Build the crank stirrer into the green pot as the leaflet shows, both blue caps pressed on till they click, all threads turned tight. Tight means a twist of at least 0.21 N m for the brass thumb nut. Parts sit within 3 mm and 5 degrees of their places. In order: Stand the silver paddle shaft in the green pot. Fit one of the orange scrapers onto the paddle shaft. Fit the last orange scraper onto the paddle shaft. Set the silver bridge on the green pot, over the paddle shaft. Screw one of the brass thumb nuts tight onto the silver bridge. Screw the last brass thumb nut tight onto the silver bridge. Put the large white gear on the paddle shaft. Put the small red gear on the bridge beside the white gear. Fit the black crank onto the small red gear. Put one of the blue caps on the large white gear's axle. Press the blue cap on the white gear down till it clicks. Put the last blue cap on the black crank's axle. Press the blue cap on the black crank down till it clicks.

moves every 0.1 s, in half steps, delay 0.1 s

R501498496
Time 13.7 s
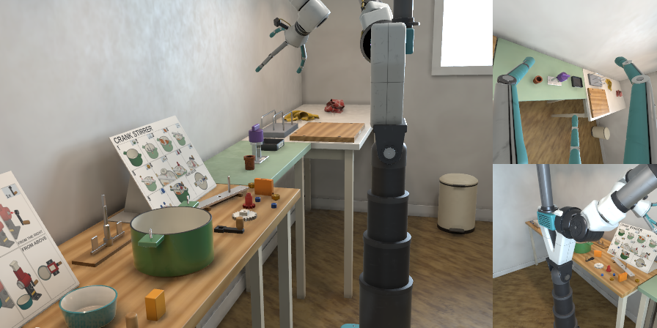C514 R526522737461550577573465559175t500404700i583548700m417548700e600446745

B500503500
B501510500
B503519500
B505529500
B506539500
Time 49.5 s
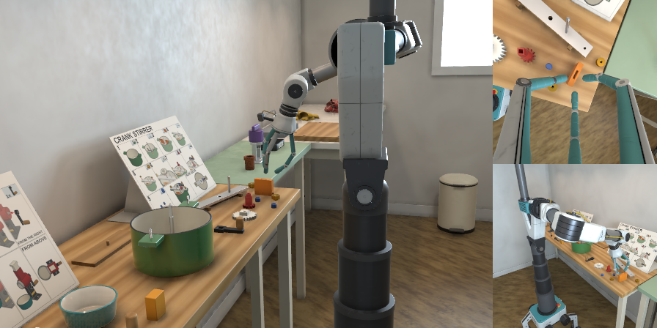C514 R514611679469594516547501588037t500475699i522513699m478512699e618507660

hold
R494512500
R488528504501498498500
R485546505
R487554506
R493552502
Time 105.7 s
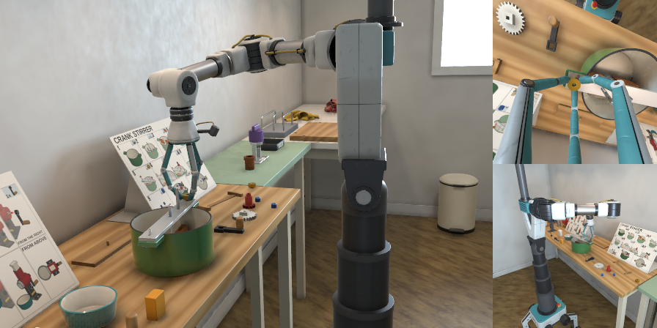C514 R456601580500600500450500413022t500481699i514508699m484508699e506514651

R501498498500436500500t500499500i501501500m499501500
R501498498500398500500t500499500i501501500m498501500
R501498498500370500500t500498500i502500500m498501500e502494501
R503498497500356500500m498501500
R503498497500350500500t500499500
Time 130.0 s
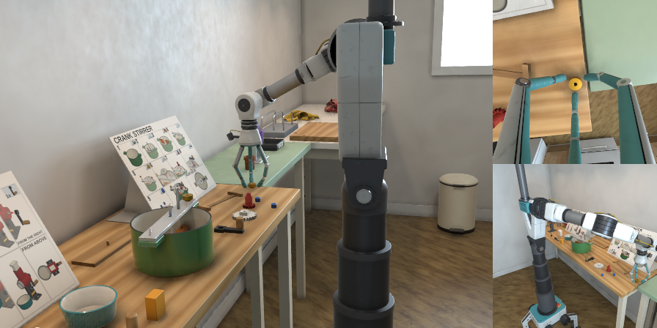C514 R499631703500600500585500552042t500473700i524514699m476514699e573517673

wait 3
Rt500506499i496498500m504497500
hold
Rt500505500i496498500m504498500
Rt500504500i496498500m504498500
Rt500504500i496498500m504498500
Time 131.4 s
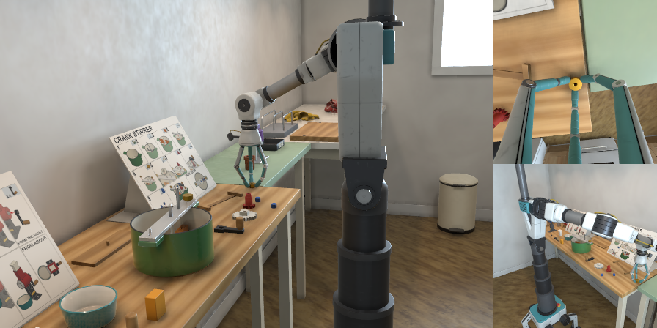C514 R498631703500600500585500552024t500483700i517510700m484509700e573517673

hold
hold
hold
R501484496
R500464494
R496436482500492500500
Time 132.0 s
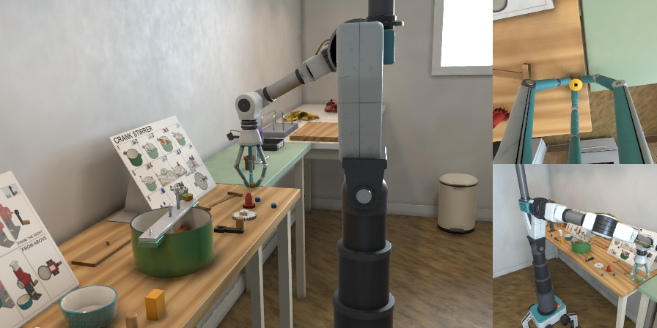C514 R498631703500600500585500552021t500485698i516509699m485509699e573517673

R490414458500478500500
R480408427500462500500
R472420396500446500500
R467438375500434500500
R462450365500428500500
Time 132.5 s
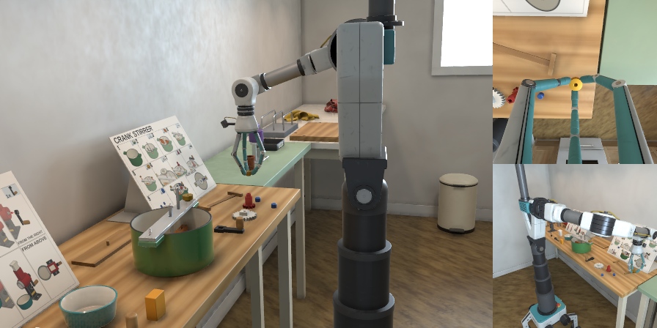C514 R495616691500600500573500569021t500485698i516509699m485509699e578514673

R462456360500426500500e475494504
R460456358500424500500i479489492m521490492e464494504
R461458356500424500500e456494503
R460458358500424500500e448494502
R460458358498424499500
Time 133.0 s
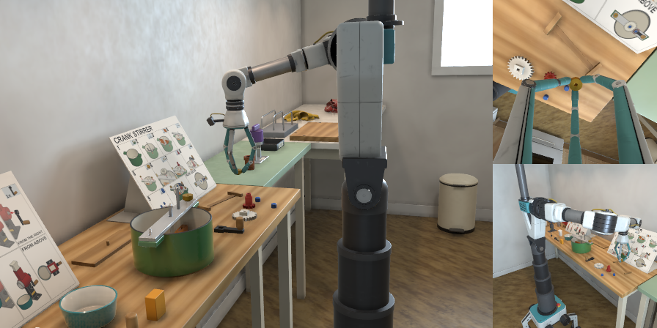C514 R486608665499600501530500595021t500485698i516509699m485509699e574512674

R460458358498424499500
R463458357498424499500
R460458358500426500500
R462458358500426500500
R460458358500426500500e400490483
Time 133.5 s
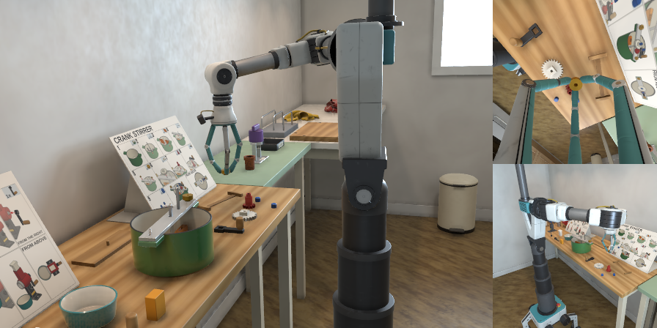C514 R478600637500600500479500598021t500485698i516509699m485509699e559511673

R461458356498424499500e394488476
R461460356498424499500e389484470
R460460358498424499500e386484463
R462460358500424500500
R462458358499424502500
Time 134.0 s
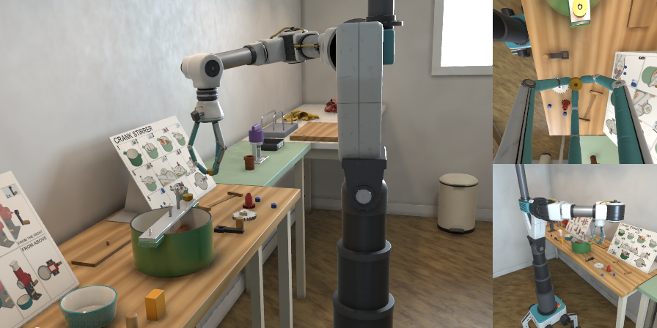C514 R469593610500600500433500574021t500485698i516509699m485509699e537509669

R462458358499424502500
R460458358500426500500
R461458356498426499500t500513496e388478423
R461460356498426499500e394478418
R460458358499424502500
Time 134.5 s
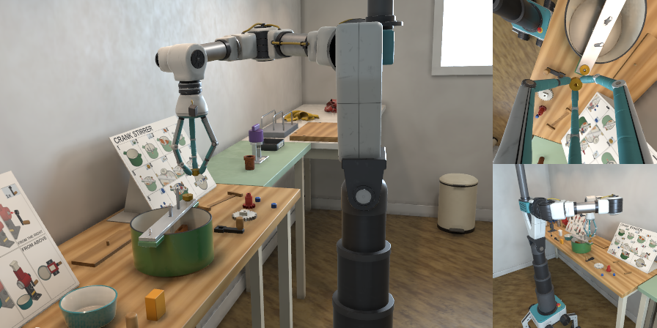C514 R461585582500600500405501532021t500485698i516509699m485509699e513506656

R462458358499424502500
R462458358499424502500
R463460357500424500500
R461460356499424502500
R461468356499424502500
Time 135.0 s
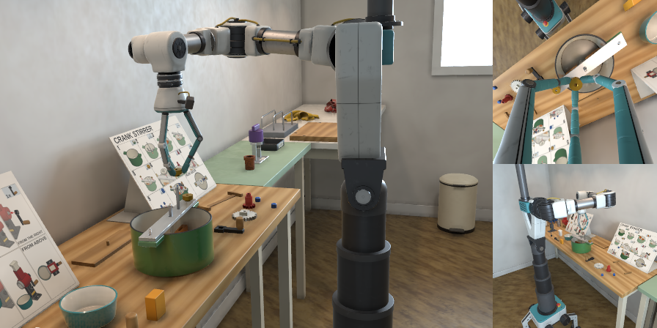C514 R452577555500600500402500480021t500485698i516509699m485509699e493502637

R461480356499424502500
R463506361500426500500
R466540372500432500500i478490492m522490492
R474574397499446502500e463538408
R483598425499462502500
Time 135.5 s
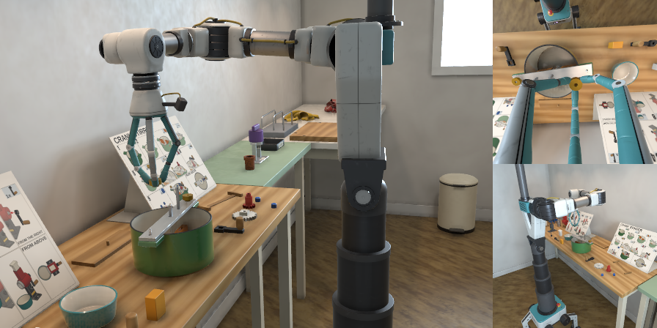C514 R444578528501600500423501436021t500485698i516510699m485509699e479502612

R489598455499476502500
R496584477
R500556489
R502530494
hold
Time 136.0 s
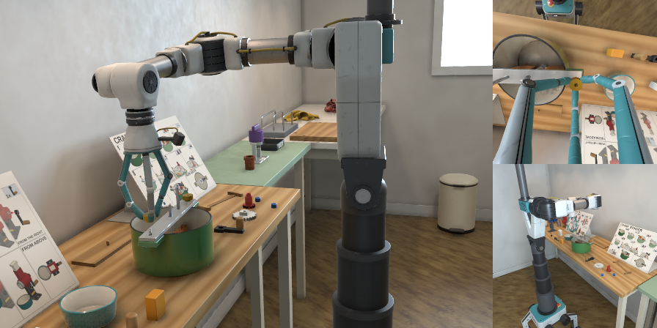C514 R442594521501600500433500426021t500485698i516510699m485509699e475511603

hold
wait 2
R501500498
R499504502500498500500
R497508503
R497510503
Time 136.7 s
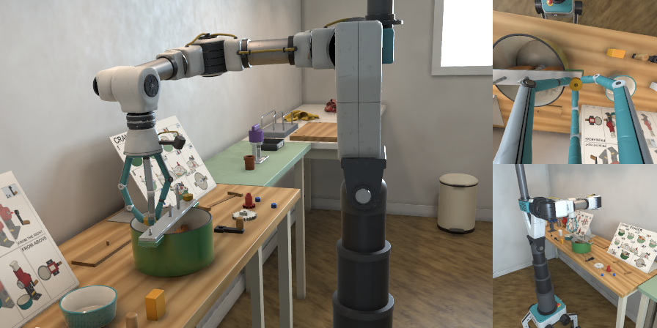C514 R442595521500600500433500426021t500485698i516510699m485509699e475512603

R499512502
R500514500
R501514498
R501514498
R501514496
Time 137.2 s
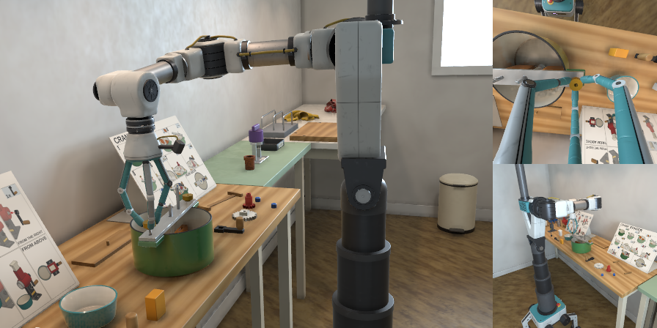C514 R441598522500600500434500425021t500485698i516510699m485509699e475513603

R503514497
R503514497
R501512498t500512496i478489491m523490491
R501508498
R501498496
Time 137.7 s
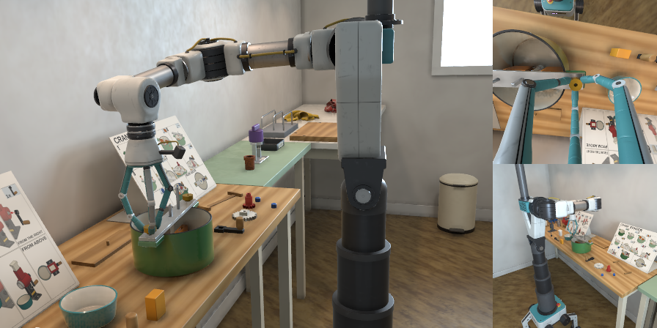C514 R441601522500600500434500425021t500485698i516510699m485509699e475515603

hold
hold
hold
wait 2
R501486498
R501476498
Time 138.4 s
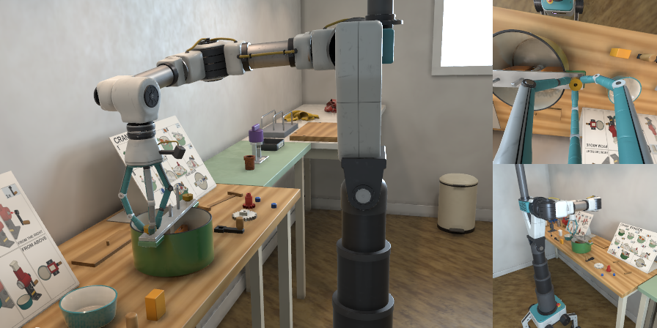C514 R441601522500600500434500425021t500485698i516510699m485509699e475515603

R501466498
R503460497
R503462497
Rt500514495i480488492m520488492
hold
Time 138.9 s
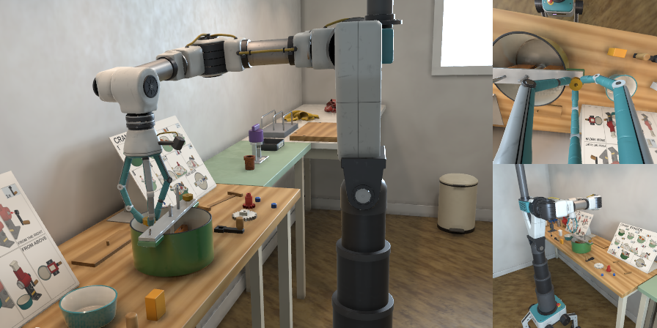C514 R442595522500600500434500425021t500485698i516510699m485509699e475512603

hold
hold
hold
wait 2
R501500496
R501504498
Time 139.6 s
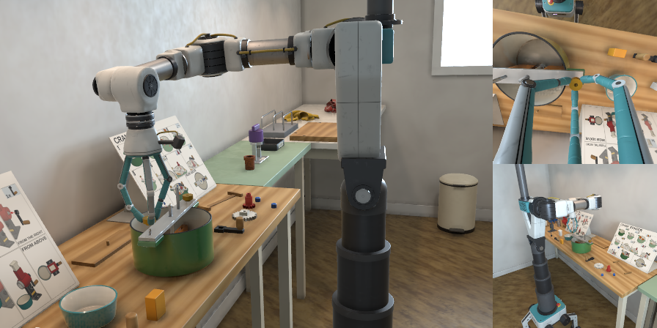C514 R441595522500600500434500425021t500485698i516510699m485509699e475512603

R501510498
R501512498
R501514498
R501512498
R501512498m521489492
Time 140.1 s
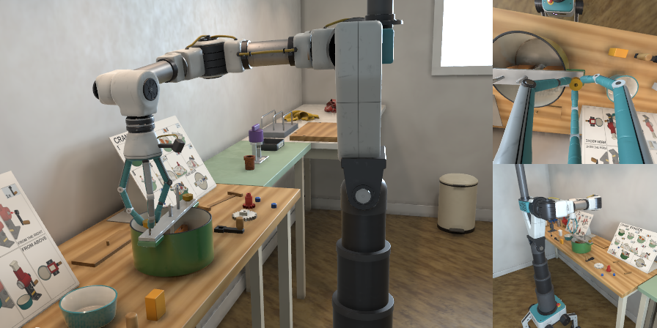C514 R441598522500600500434500425021t500485698i516510699m485509699e475513603

R501512498
R503512499
R503512497
R503512497
hold
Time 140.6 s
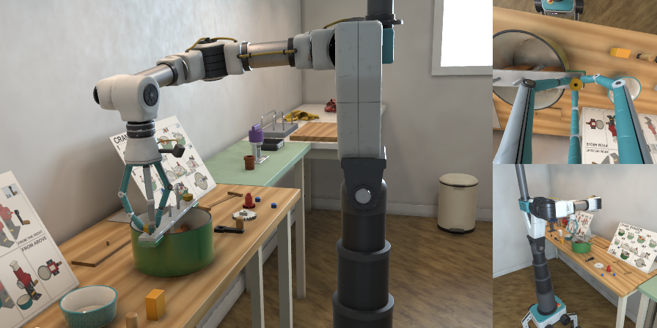C514 R441600522500600500434500425021t500485698i516510699m485509699e475515603

R501504496
R501498496
hold
Rt500513496i479489492m521490492
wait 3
R501498496500522500500
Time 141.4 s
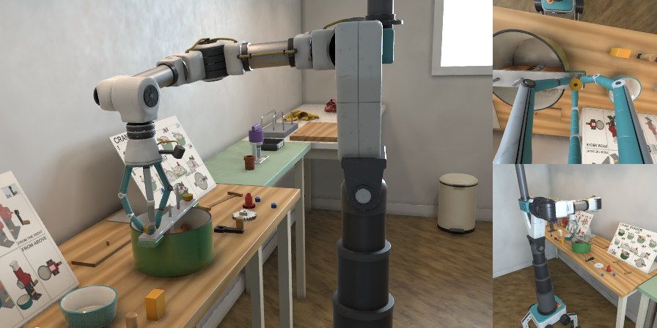C514 R441601522500600500434500425021t500485698i516509699m485509699e475515603

R503498497502550501500
R503500497502586501500
R504500495500616500500
R504500495500636500500
R504500495500644500500
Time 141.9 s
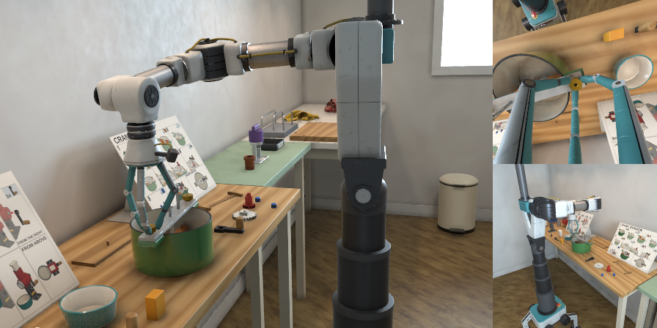C514 R441601522500600500407500463021t500485698i516509699m485509699e475515603

R504500495500648500500i478490492
R502500494500648500500
R502500494500650500500
R502500494500650500500
R502500494500650500500
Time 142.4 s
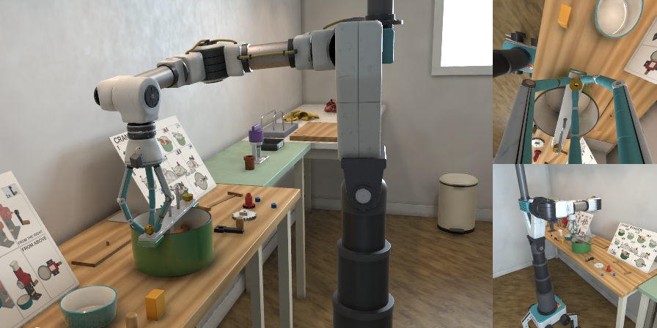C514 R442601521500600500418500558021t500485698i516510699m485510699e475516603

R500500494500650500500
R500500494500650500500
R500500494500650500500
R499500496500650500500i478490491m521488491
R499500496500648500500
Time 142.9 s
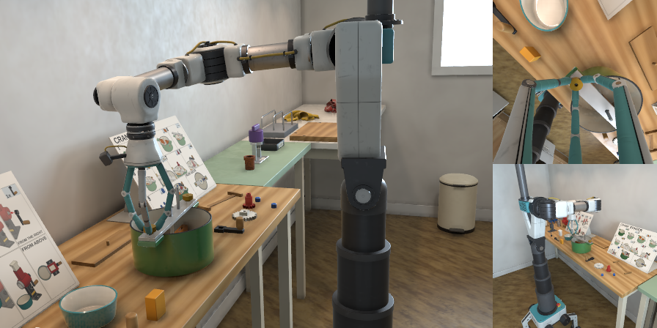C514 R441601521500600500506500600021t500486698i516510699m485510699e475517602

R499500496500648500500
R499500497500650500500
R499500497500650500500
R499500497500650500500i477491492m519488492
R501500498500650500500e500502500
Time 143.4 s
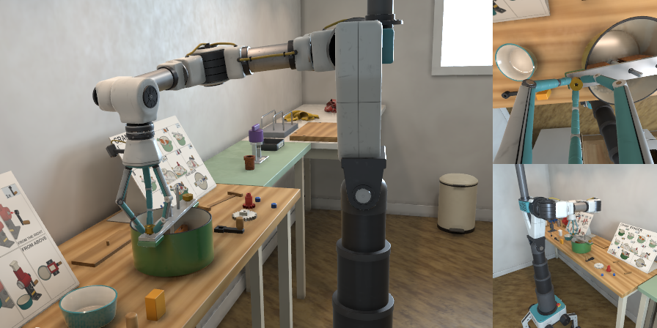C514 R441601521500600500588500548021t500486698i517510699m486510699e475518602

R501500498500650500500
R501500498500650500500
R503500499500650500500
R503500499500648500500
R503500499500648500500
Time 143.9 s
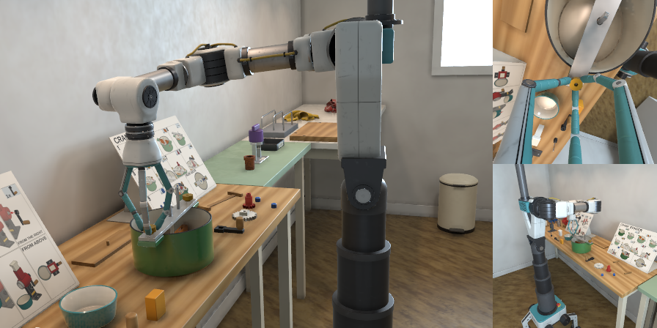C514 R440601521500600500587500451021t500485698i517510699m486509699e475519602

R503500499500650500500i476491491
R503500499500650500500
R505500498500650500500
R503500497500642500500
R503500497500604500500
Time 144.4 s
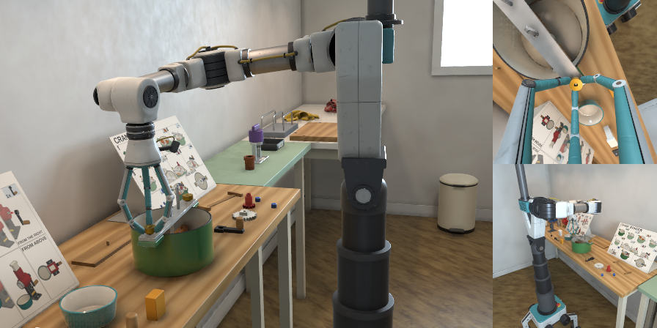C514 R441601522500600500505500400021t500485698i516510699m485509699e476520603

R501500496500562500500
hold
Rm521490492
hold
hold
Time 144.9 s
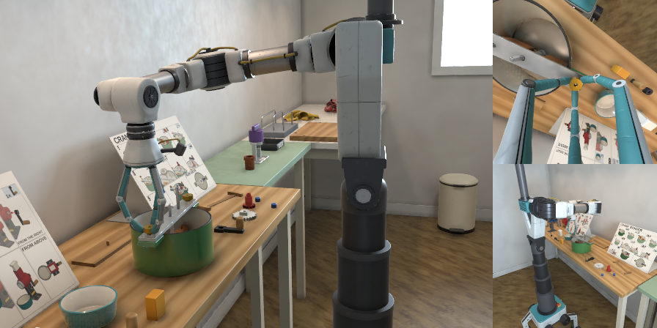C514 R441601522500600500469500405021t500485698i516510699m485509699e476521603

R501500496500488500500t500510497i483493494m516493494
R501500496500470500500t500503499i494498498m505497498
R501500496500432500500t500499500i501500500m499500500
R501500496500396500500t500499500i502500500m500501500
R501500496500372500500t500499500i502500500m500502500
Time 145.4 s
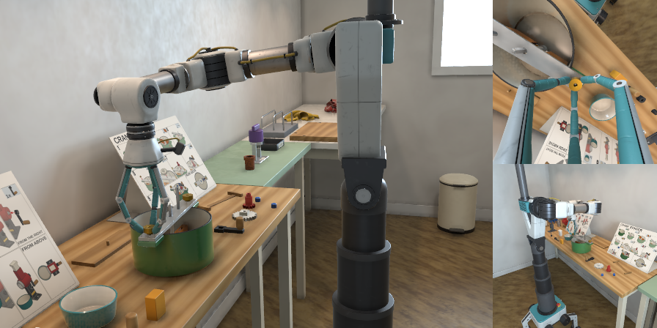C514 R441601522500600500489500401024t500483698i516511699m483508699e476521603

R501498496500362500500t500498500i502501500m499502500
R501498496499358502500
R501496496499358502500i500501500
R501498498500358500500t500499500i499500500
R501498498500358500500
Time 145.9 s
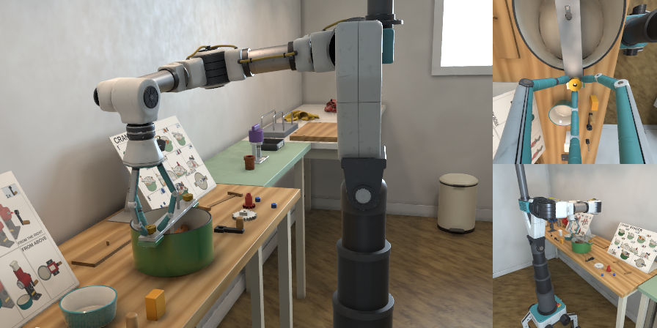C514 R441601522500600500566500425029t500481699i518512699m482510699e476520603

R503498497500356500500i500499500
R503498497500356500500t500498500i501500500m499501500
R503498499500356500500
R501498498500358500500t500498501i501500501
R501498498500358500500i501500501
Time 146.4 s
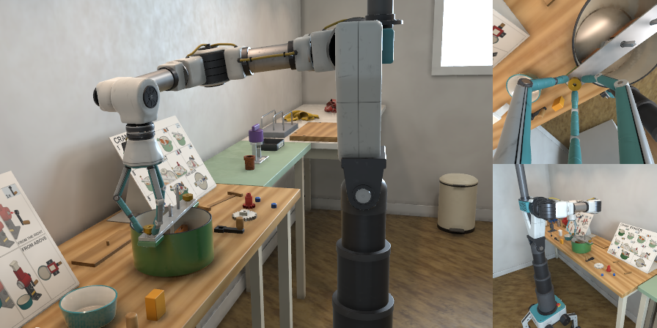C514 R441601522500600500599500512031t500479699i518512699m481511699e476519603

R501498496499356502500
R503498497499356502500
R503498497500356500500
R501498496500358500500
R501498496500358500500
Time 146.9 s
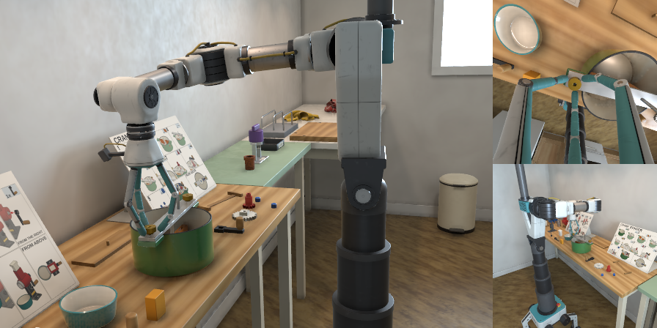C514 R441601522500600500537500593032t500477700i519512700m481511699e475518603

R501498496500358500500
R501498498500356500500
R501498498500356500500
R501500498500356500500
R503500497500358500500
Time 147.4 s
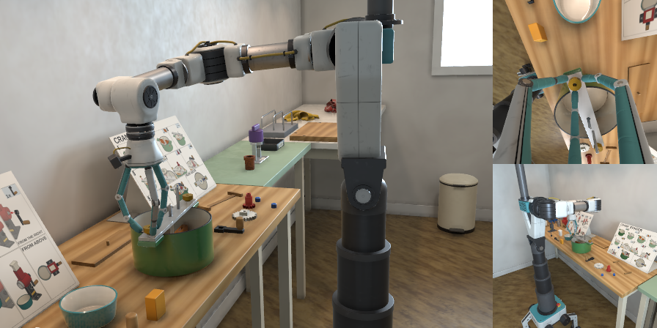C514 R441601521500600500445500583032t500477700i519512700m481511699e475517602

R503498497500358500500
R503498497500356500500
R501498496500356500500
R501498496500356500500
R501498496500358500500
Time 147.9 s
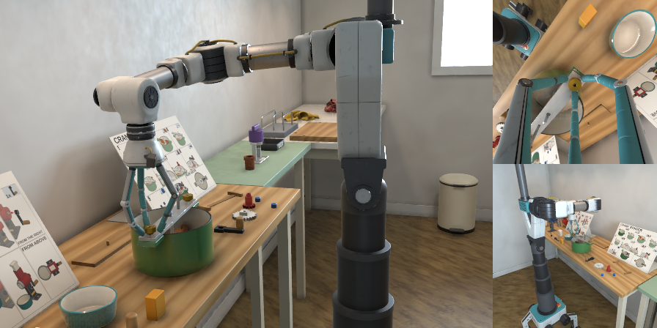C514 R441601521500600500401500511032t500477700i519512700m481511699e475516602

R501498498500358500500
R503498499500364500500
R501498498500400500500
R501498498500442500500
hold
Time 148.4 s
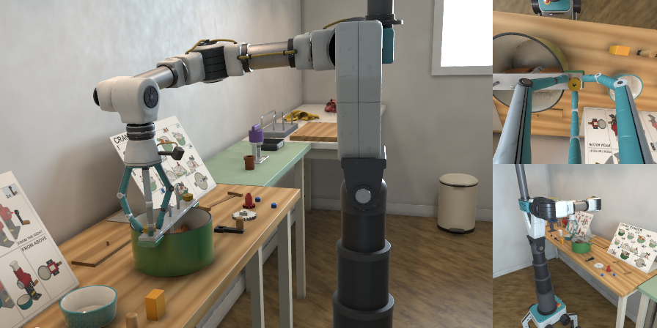C514 R441601521500600500433500425032t500477700i519512700m481511699e475516602

hold
R503498497
hold
Rt500503500i497498500m502499500
R501498496500506500500t500505500i495497500m504498500
R501498498500512500500t500505500i495497500
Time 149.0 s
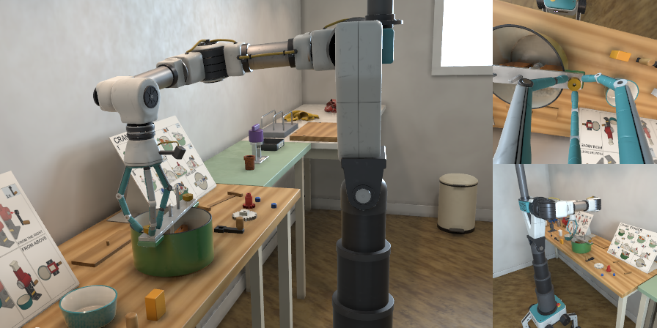C514 R441601521500600500438500421031t500478700i519511700m481511699e475516602

R501498498500528500500t500501500i495497500m504498500
R501500498500544500500t500501499i499499499m500499500
R503500497502572501500t500508497i491495496m507495497
R503500499502598501500t500514495i484492493m514490494
R503498497500622500500t500513496i484493494e499496497
